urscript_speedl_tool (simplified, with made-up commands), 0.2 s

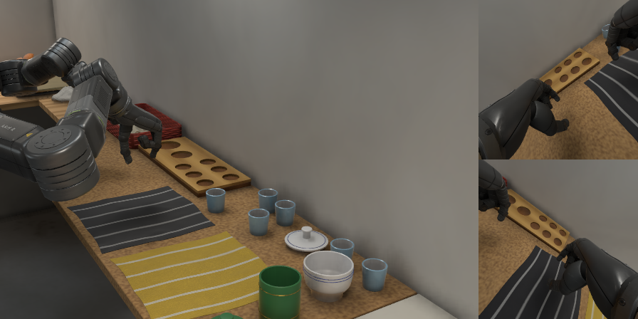R -220 476 1287, -6 99 9, 82 0 57, 27, tips 15 17 125, 15 76 125, 7 43 75, -10 41 66, -21 39 60. L -308 477 1440, 4 100 -9, -91 0 -42, 28, tips 15 -17 124, 15 -76 126, 6 -43 74, -10 -40 66, -22 -39 60. Base. Camera 602, 0 35 94, 100 0 0

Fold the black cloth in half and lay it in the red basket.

right: speedl(in_tool([-0.196, -0.052, 0.024, 0.00, 0.00, 0.00]), a=5)
right: rq_move(182)
right: set_thumb([0.000, 0.000, 0.000])
right: set_index([0.000, 0.000, 0.000])
right: set_middle([0.000, 0.000, 0.000])
right: set_ring([0.000, 0.000, 0.000])
right: set_little([0.000, 0.000, 0.000])
left: speedl(in_tool([0.192, 0.018, 0.066, 0.00, 0.00, 0.00]), a=5)
left: rq_move(181)
left: set_thumb([0.000, 0.000, 0.000])
left: set_index([0.000, 0.000, 0.000])
left: set_middle([0.000, 0.000, 0.000])
left: set_ring([0.000, 0.000, 0.000])
left: set_little([0.000, 0.000, 0.000])
set_base([0.000, 0.000, 0.00])
